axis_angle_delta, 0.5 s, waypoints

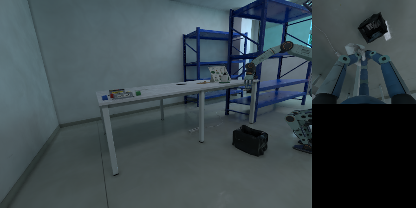R 468 392 719, -1 0 -100, -44 90 0, 3, tips 0 -9 149, 8 6 148, -8 5 148. Base. Camera -283 2129 947, 84 -50 -22, -52 -85 -7

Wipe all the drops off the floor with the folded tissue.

position: 0.1 0.0 -5.0; gripper: 0.0; thumb: 0.0 0.8 -0.4; index: -0.6 -0.5 -0.3; middle: 0.7 -0.5 -0.4
base: 0.0 0.0 0.0
